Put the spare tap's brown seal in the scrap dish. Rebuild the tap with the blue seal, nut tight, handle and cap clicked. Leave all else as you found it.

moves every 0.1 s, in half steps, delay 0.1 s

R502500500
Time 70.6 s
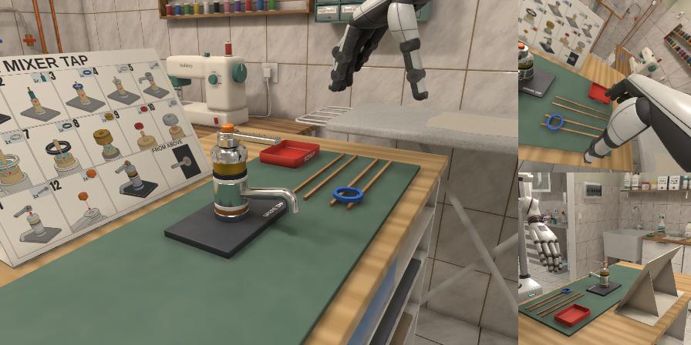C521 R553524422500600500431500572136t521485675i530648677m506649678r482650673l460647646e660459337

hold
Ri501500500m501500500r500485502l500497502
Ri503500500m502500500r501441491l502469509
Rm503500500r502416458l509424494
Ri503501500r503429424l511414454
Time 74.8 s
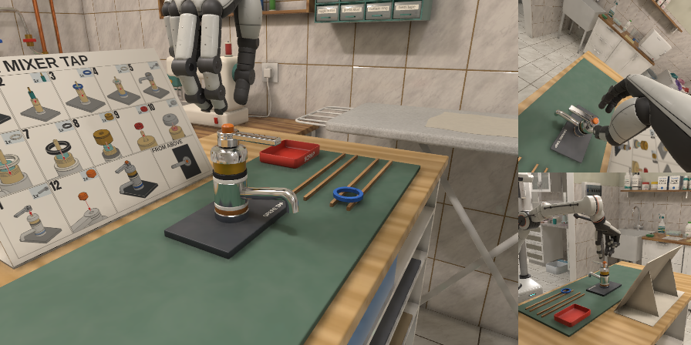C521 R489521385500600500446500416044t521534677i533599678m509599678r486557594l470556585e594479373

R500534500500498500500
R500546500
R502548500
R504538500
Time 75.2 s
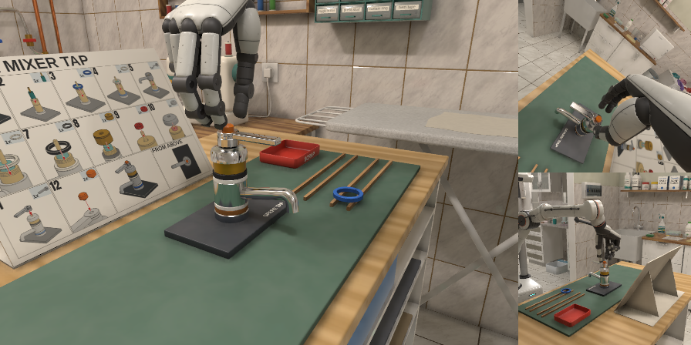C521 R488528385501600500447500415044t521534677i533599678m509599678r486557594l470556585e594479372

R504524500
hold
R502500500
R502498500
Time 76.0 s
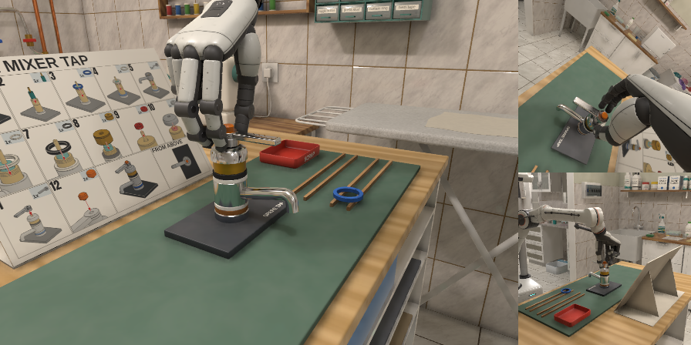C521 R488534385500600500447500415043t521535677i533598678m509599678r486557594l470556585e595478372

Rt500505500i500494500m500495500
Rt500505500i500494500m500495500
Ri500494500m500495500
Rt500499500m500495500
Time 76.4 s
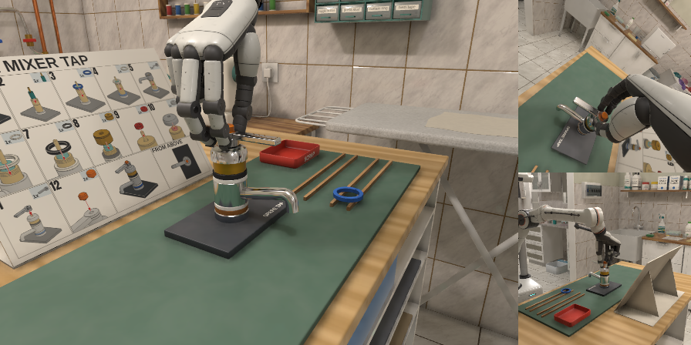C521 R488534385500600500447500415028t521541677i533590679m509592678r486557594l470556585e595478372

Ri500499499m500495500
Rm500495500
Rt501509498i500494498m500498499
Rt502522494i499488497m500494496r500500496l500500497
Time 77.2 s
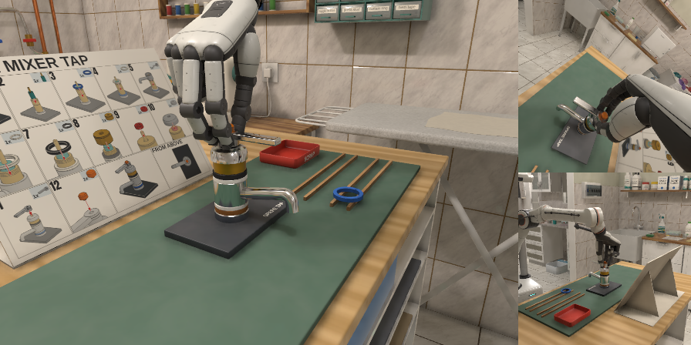C521 R488534385500600500447500415022t521544677i535587678m509587677r486557590l470556581e595478372

Rr500501496l501501497
Rr500501496l500501497
R504496498500502500500
R504494498500508500500r499501496l500501497
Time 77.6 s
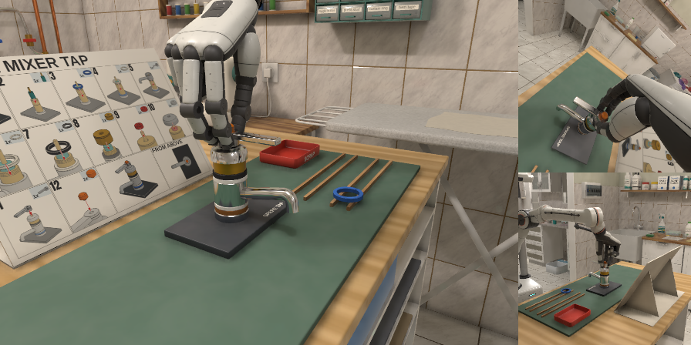C521 R488534385500600500447500415022t521544676i535587678m509587677r486558585l470557577e595478372

R504492498500516500500
R502492500500524502500t504528491i497484495m499488495r499501497l500501497
R502490500500526502500t505531489i496483494m499486494r500502498l500501498
R502490500502524502500t506534488i496482494m499484493
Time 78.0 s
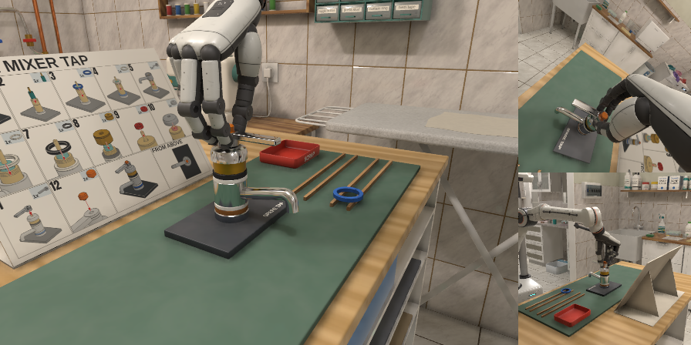C521 R488534385501600500437500422022t520544676i535586678m509588678r486559581l469559574e598475370

R504496500502520500500i496481493r500502499
R504496498500512502500
R502498500500504502500t505534487m499486493
Rt505532489i497482494m499487494
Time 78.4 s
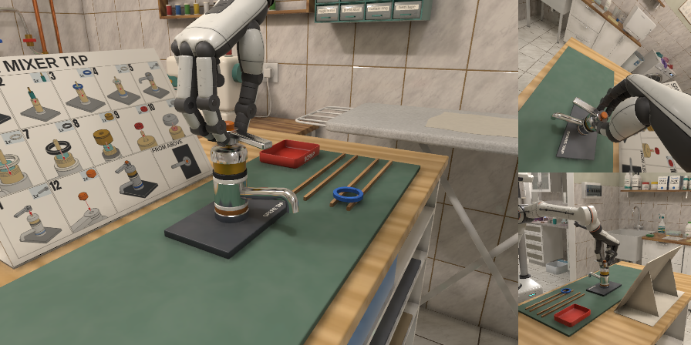C521 R488533384500600500427500432021t521544677i534587678m509586677r486561580l469559572e603472368

Rt504524492i497486495m500491496r499501499l500500499
R504492500
R504478500
R502462498i497485495l501500500
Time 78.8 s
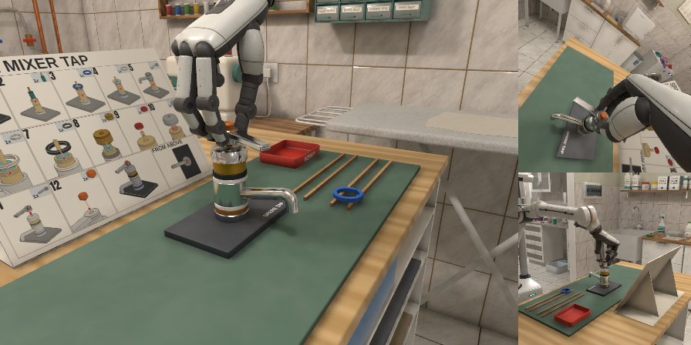C521 R488533385500600500427500432021t522544677i534587678m508586677r485561579l468559572e603472368

R499456490500506500500
R493458478502516500500t502526492i497484495
R482472455504534502500t502529490i497482494m500489495
R473488435506550502500t503533488i497481493m500487494
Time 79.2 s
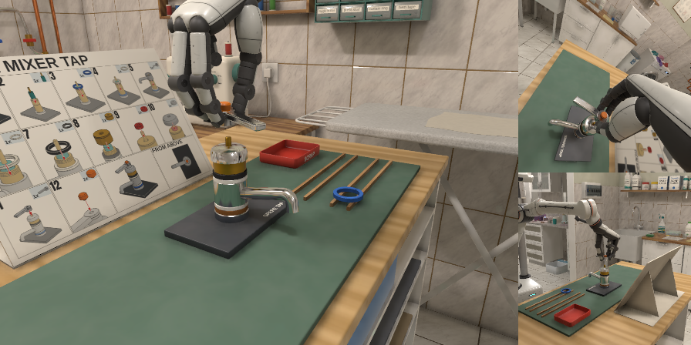C521 R487525382500600500423500436022t522544677i534587679m509586677r485561579l469560572e604471366

R471504430506554502500t503534487i496480493
R473510437506552504500i496480493
R475518443506550504500
R479522449508546504500
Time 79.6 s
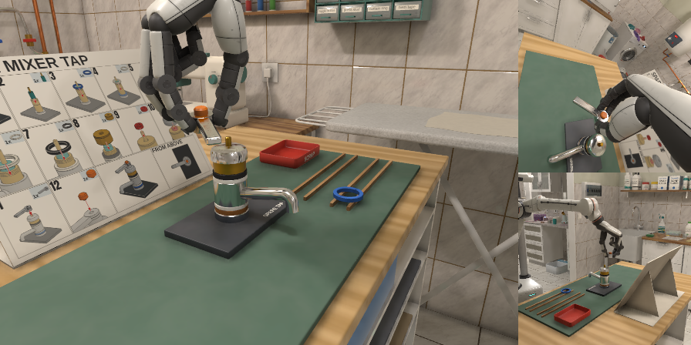C521 R481525369501600503404502471021t522544676i534587679m509586677r485561579l469560572e611466357

R480526451508546502500
R480530453506548502500
R480534453506548502500
R478536453508550500500
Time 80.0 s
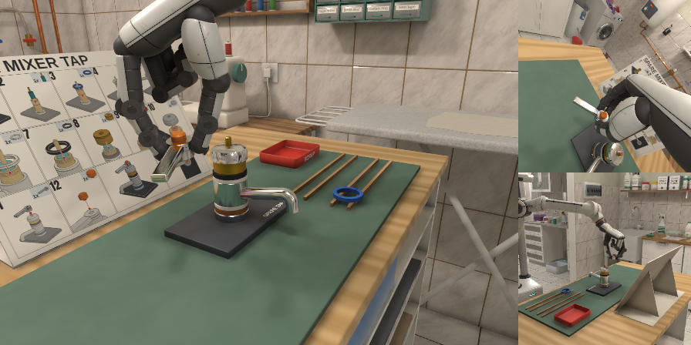C521 R476531358502600507400502507021t522545676i534588679m509586677r485561579l469560572e611465350

R476540451508554500500
R478550453508552500500
R486562467506532500500
R493576482504514500500
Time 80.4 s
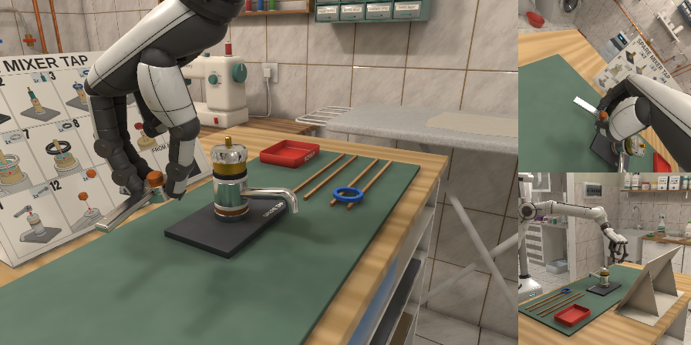C521 R470540348505599509411501545021t522545676i534588679m509586677r485561579l469560572e602470343

R500586496502506500500
R502580498
R504558500
R504540500
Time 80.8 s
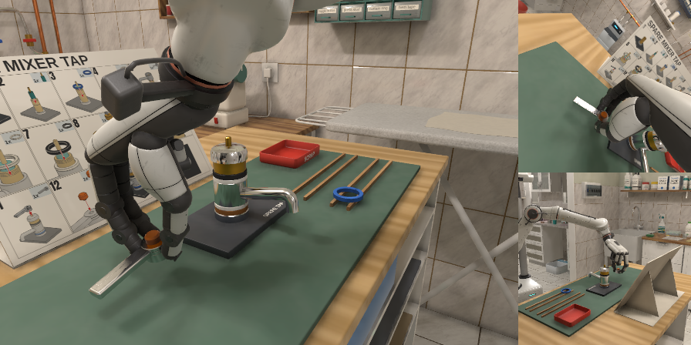C521 R469558346506599510414500552021t522545676i534588679m509586677r485561579l469560572e597473341

R504526502
R502516500
R502506500500500500500
hold
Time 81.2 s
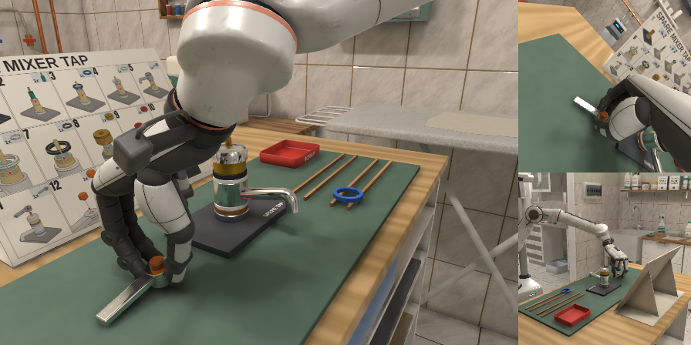C521 R469565346506599510414500552021t522545676i534588679m509587677r485561579l469560572e596474341

hold
R504500500t502522493i497486495m499491496
Rt500505499i499497499m500498499l500500501
Rt500499500i500501500m500501500l500500501
Rt500499500i500501500m500501500l501500500
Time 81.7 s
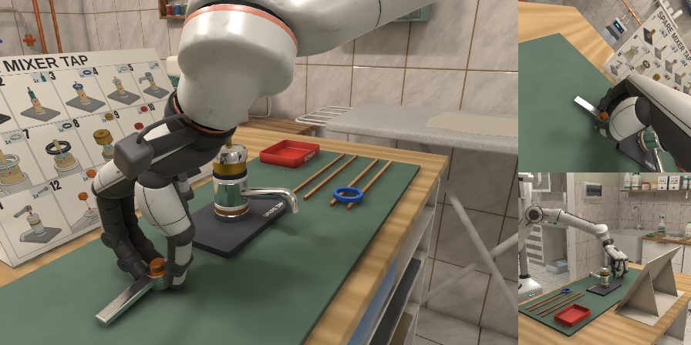C521 R469566346506599510414500552023t522543677i534588679m509587677r485561579l468560572e596474340

Rt500499500i500502500m500502500l501500500
Rt500499500i500503500m500503500
Rt500496500i500508500m500506500r500499502l500499502
Ri499508500r500500505l501497507
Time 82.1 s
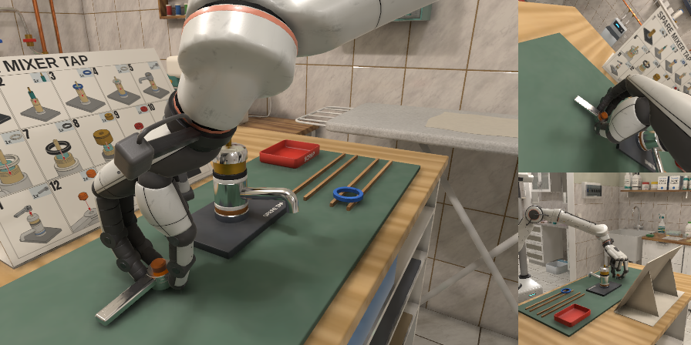C521 R469566346506599510414500552028t522541677i534590678m509590677r485561579l468560572e596474340

Rr500498506l501498505
Rt499500500r501497510l502498507
Ri500502500m500500501l501500504
Rt500501500r500501504l500501504
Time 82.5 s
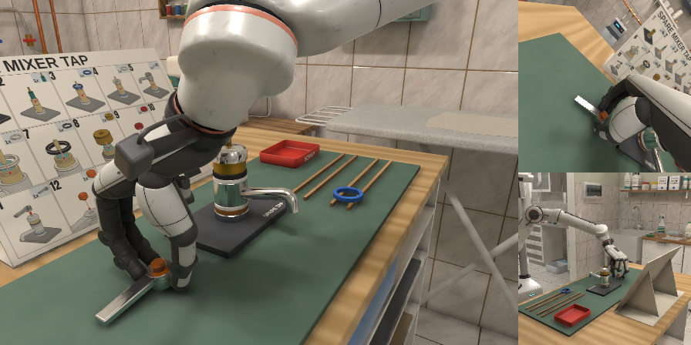C521 R469566346506599510414500552036t521538677i533596678m509594677r486558588l469556580e596474340

Ri500501500r500500503l500500502
Rl500500502
Ri501500500r500499502
R502492500t500496500i500504500m500504500r500499501l501499501
